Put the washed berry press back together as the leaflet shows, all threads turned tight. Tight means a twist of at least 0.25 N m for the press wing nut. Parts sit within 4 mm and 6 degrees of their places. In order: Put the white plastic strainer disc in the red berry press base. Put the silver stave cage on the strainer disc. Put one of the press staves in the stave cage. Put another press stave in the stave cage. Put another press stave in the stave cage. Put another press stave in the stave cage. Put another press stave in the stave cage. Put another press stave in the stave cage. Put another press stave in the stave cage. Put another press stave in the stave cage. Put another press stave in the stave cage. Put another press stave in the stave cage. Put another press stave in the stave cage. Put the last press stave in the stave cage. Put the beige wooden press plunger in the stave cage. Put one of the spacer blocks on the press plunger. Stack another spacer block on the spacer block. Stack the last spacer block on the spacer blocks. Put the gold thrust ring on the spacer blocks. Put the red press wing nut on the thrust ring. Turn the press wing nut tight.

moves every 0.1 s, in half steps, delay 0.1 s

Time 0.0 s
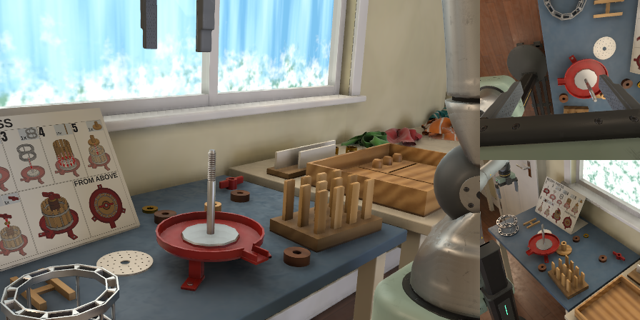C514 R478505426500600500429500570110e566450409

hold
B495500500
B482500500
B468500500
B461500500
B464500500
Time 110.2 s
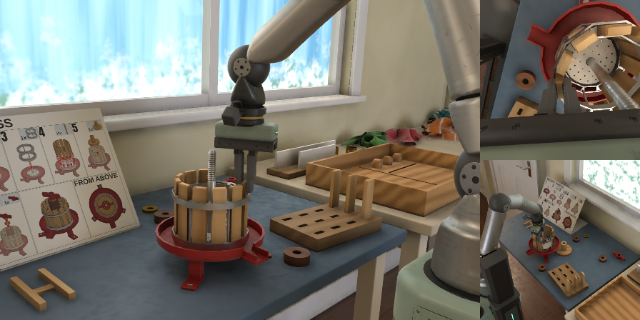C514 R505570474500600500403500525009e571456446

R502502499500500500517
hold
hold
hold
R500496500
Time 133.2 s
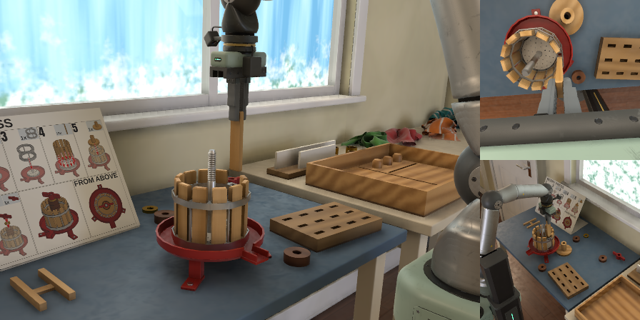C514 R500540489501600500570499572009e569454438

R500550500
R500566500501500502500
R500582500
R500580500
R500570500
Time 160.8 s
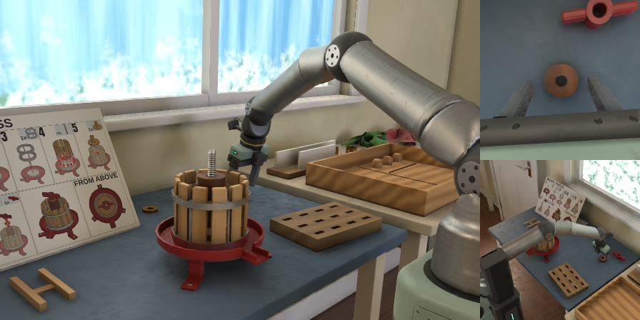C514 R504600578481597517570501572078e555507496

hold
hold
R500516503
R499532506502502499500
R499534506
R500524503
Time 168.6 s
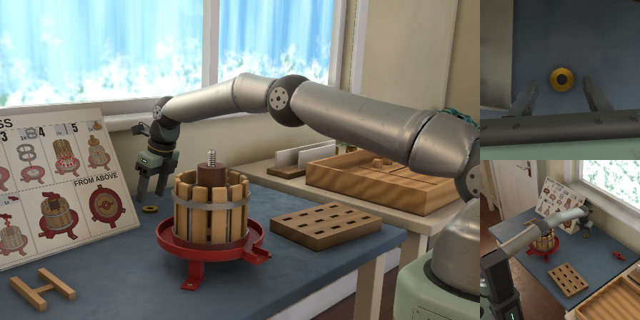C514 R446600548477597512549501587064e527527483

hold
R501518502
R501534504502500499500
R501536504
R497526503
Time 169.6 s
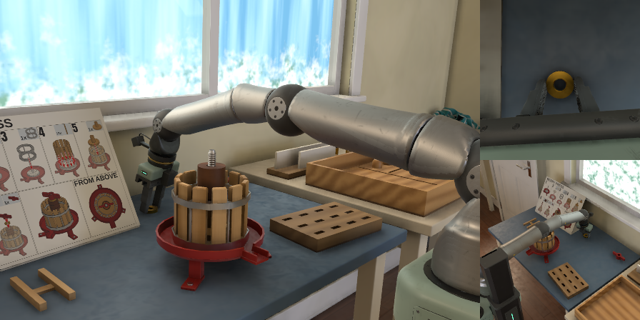C514 R446608549477597513549500587039e526532483

R500498500500500500490
R502490499500500500490
R503476495
R510454481
R517434470
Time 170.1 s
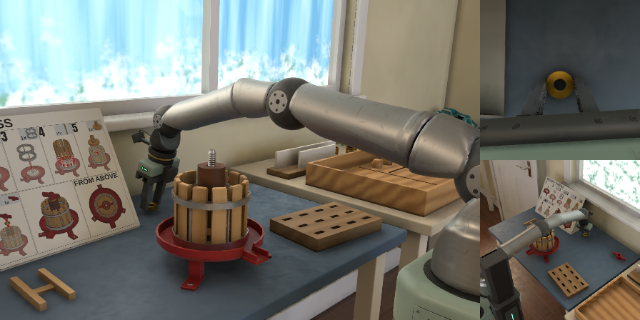C514 R447604548477597513549500587039e527529483

R524414460
R529404453
R531402449
R533406445
R536412437
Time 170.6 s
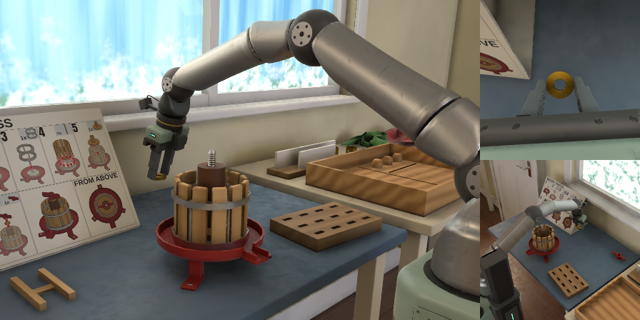C514 R454580536477596514549499587039e534498476

R538416430e550410454
R542424425
R545430422
R547438415
R550448413
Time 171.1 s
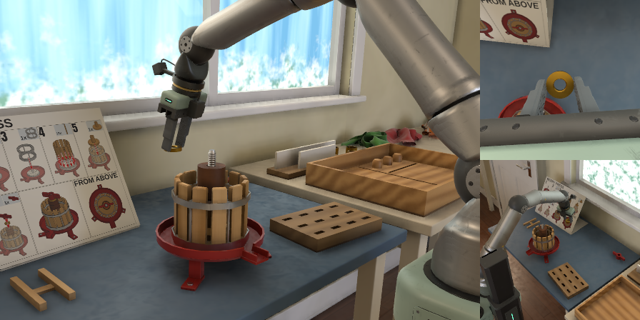C514 R466558515477596514549499587039e548473461

R552456409
R552460406
R552462406
R552464409
R545474419
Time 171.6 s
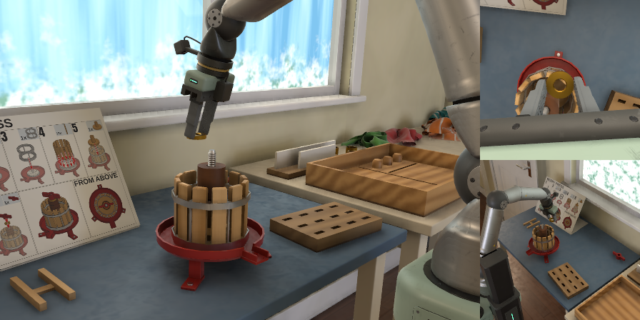C514 R481547490477596514549499587039e565457442

R535488435
R521510459
R509526477
R504522492
hold
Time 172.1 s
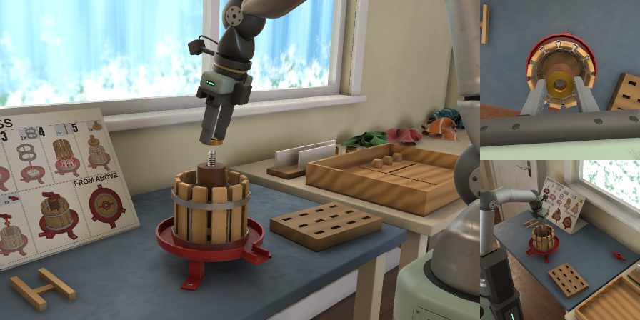C514 R489548478477597513549500587039e574452431

hold
hold
hold
R500512500
R499524498497500500500
R497530500
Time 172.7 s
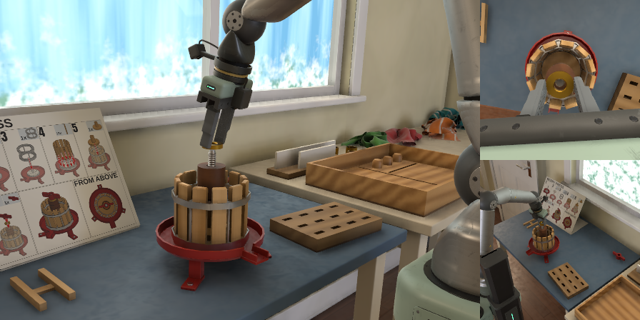C514 R489550478478597513549500587039e573452432

R498532501500500500500
R500532500
R500528500
R500516500
hold
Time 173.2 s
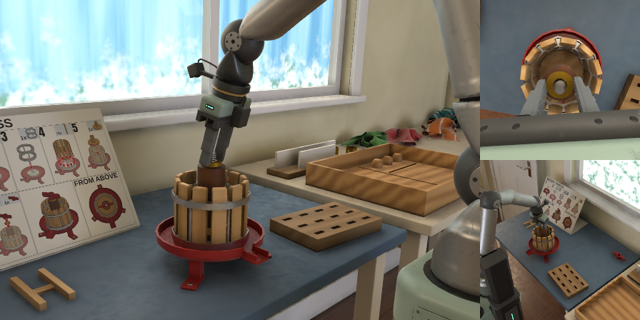C514 R488558478478597512549500587039e570454435

hold
R500500500500500500511
hold
hold
hold
R497496500
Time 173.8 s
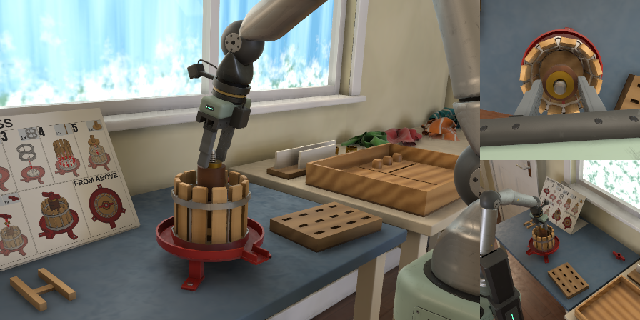C514 R488558478478597512549500587050e570454435

R496490501
R481482508501500502500
R457474520503502503500e484508518
R450482543502504506540
R468498575504506507540
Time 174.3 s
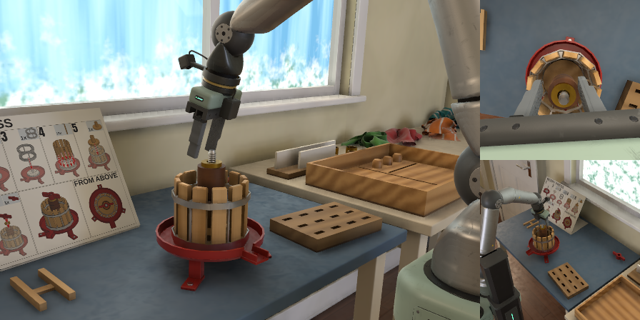C514 R482554481476596514550500587050e568454436

R490512596505506509540
R511522605506506508527
R523528610506504508500
R527530609504504507500
R527532609504506507500
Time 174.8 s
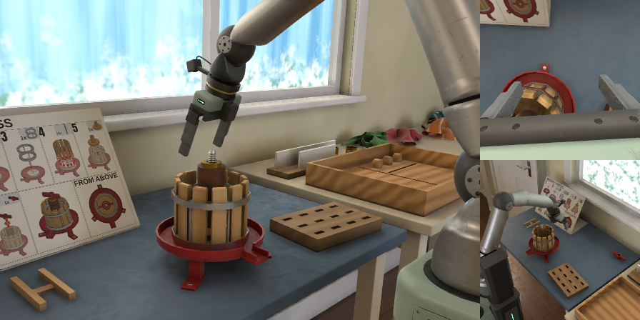C514 R482559509470594519554500584110e563459448

R525532609506506508500
R525532609506504508500e506534567
R525534609505504506500e509538571
R525536609505506506500e507544569
R522538606505506506500
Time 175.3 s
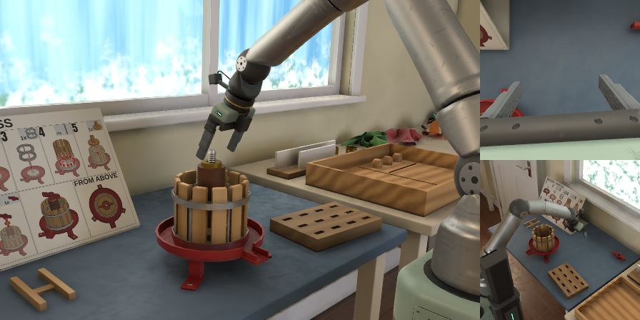C514 R489568539465591524558500581110e563468466

R522538609506504508500
R519540609506504508500
R519544606505506506500
R518546604505506506500
R515548604506504508500
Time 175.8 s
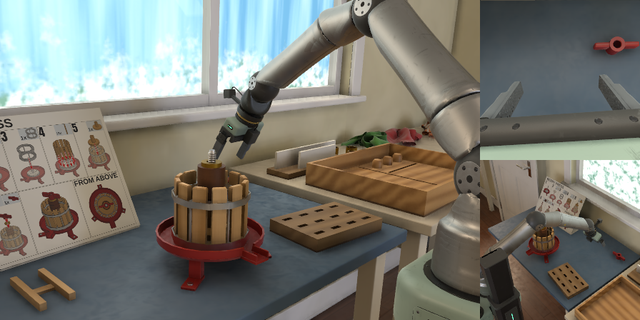C514 R494579569461587530562501579110e565485485

R514550605508504506500
R511552602507506505500
R510552598505506506500
R507546582505504506500
R506534557504502505500
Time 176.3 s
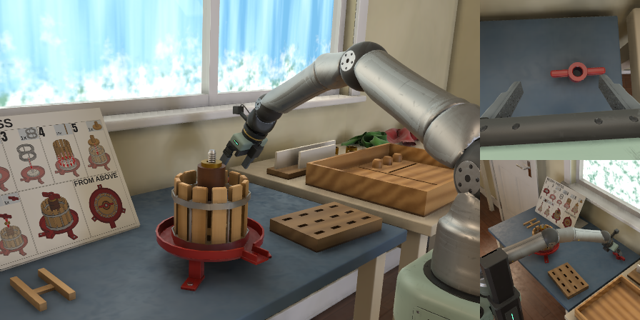C514 R497593598458583536565501576110e564511501

R501518533504502502500
R500506513
hold
hold
hold
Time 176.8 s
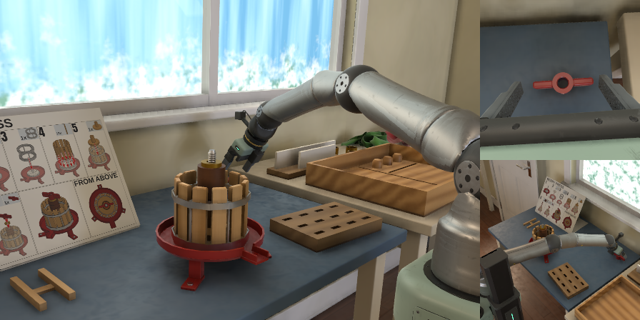C514 R498597604457582538566500575110e563523505

hold
R498518507
R497536513
R495540509
R494528505501500502500
R495516504
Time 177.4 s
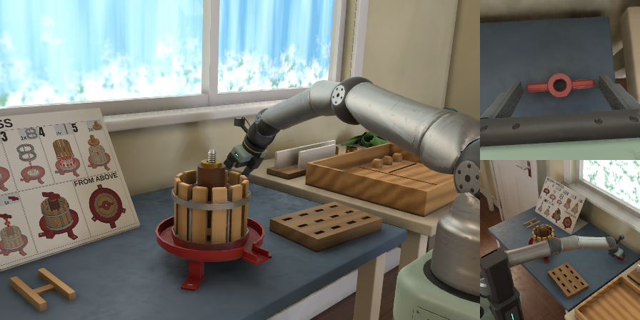C514 R497603605457582538566500575110e562530506

R498506501500500500460
R500500500500500500460
R500500500500500500460
R501500502500500500490
R500498500500500500490
R500490497500500500490
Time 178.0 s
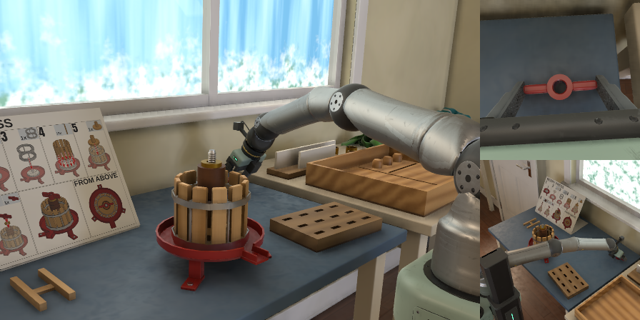C514 R497605606457582538566500575100e561533506

R498478488
R496460467501498502500
R496446441500496500500
R495432421500496500500
R492428408500496500500
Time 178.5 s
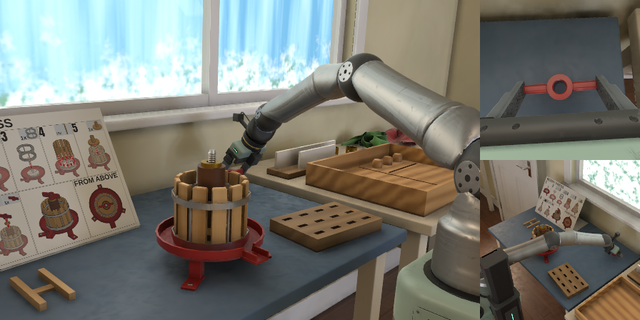C514 R496595596456582537565500576100e564517503

R493428403497494500500
R490430400497494500500
R492432398500494500500
R489434395500494500500
R489438395
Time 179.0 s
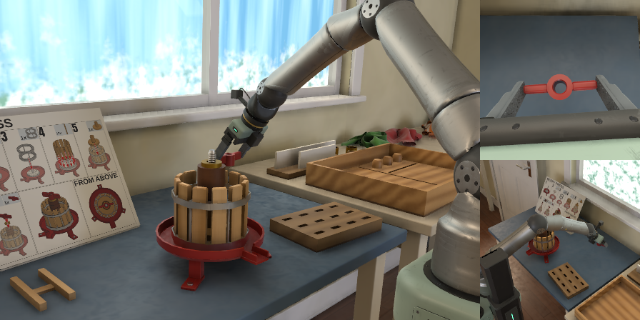C514 R494576569454581535561500579100e569486488

R489442395497496500500
R491444391499494498500
R490446390500494500500
R489448388500494500500
R490452390497494500500
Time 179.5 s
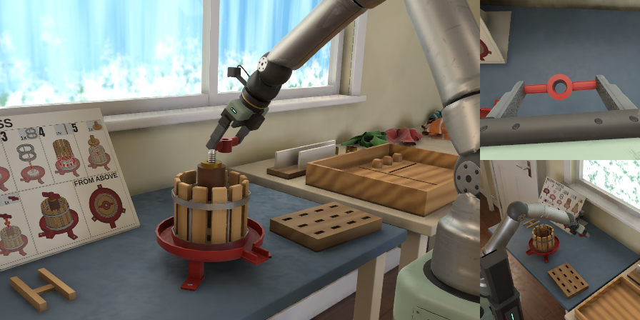C514 R492561539453582533557500582100e573466467

R487454386
R487456386500496500500
R487456386500494500500
R490456387500494500500
R490456387500494500500
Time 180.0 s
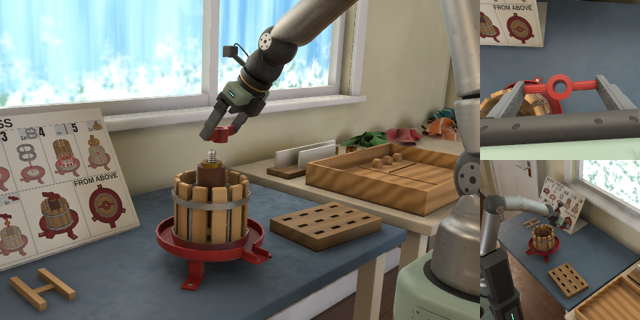C514 R490549507451582531554500584100e577454443

R489458388
R490468402497496500500
R491480420497496500500
R493504447500496500500
R494524471
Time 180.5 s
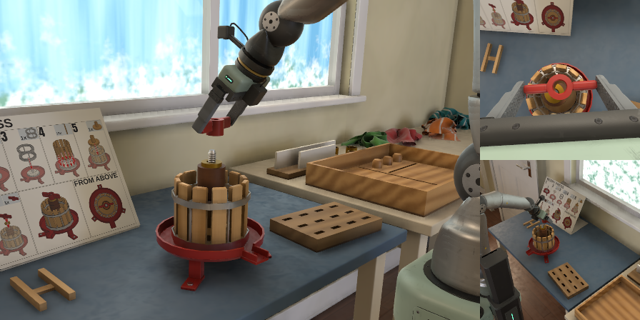C514 R488541481450582529550500586100e585449423

R498522488
R500506497498498501500
hold
R500498500500500500500
R500498500
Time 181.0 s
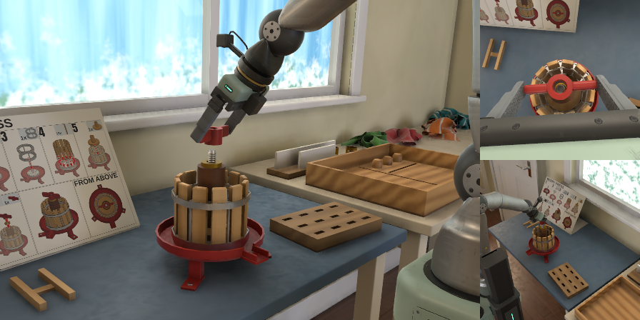C514 R488545478449582528549501587100e585450423

hold
hold
R498508501
R497518500
R499524498502500499500
R502522499
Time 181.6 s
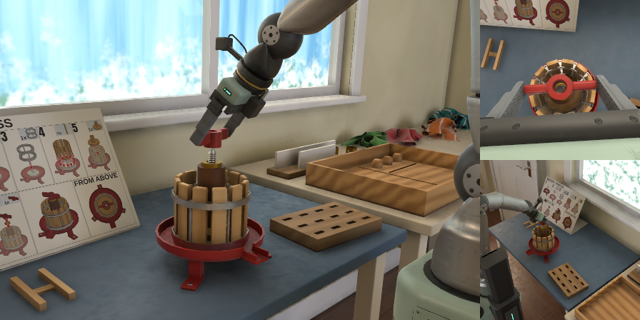C514 R488547479450582528549501587100e583450425

R500512500
hold
R500502500
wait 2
R501502502499514498500
R501502502499528498500
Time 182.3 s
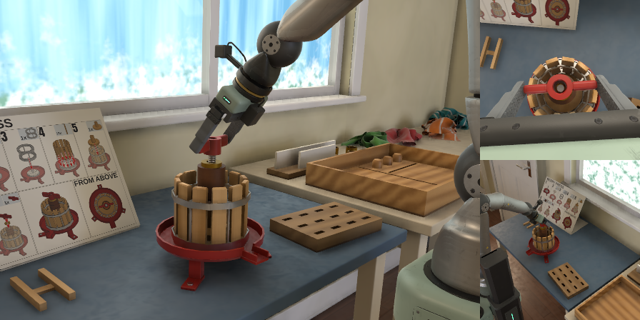C514 R488549478450582528549500587100e582450426

R501502502499536498500
R501502502499542498500
R501502502500544500500
R503502503500552500500
R503502503500564500500
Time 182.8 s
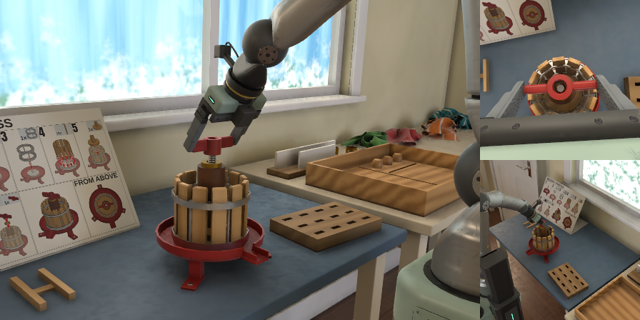C514 R488549479463582544576500565100e579450425

R503502503500556500500
R501502502500540500500
R501502502500522500500
R500500500
R500484500
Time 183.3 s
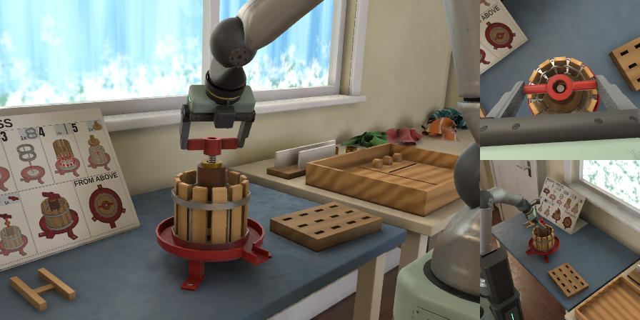C514 R489549479484582555596500527100e571452426

R500466500
R500454497496496501500
R502454493490488498500
R505468483479476494500
R508480475470468488500
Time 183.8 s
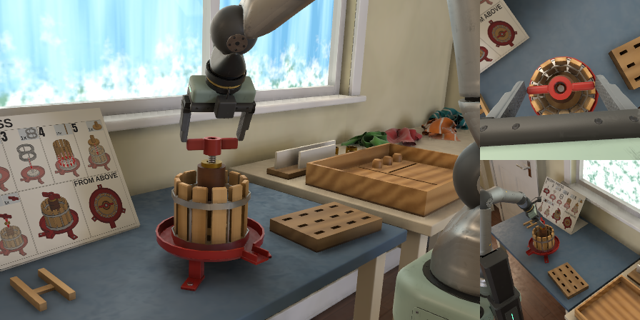C514 R488545479484585550595500531100e574452426

R508500472465462482460
R508508475465460479460
R508504481473470483460
R504502492486486493460
R500502497496496498460
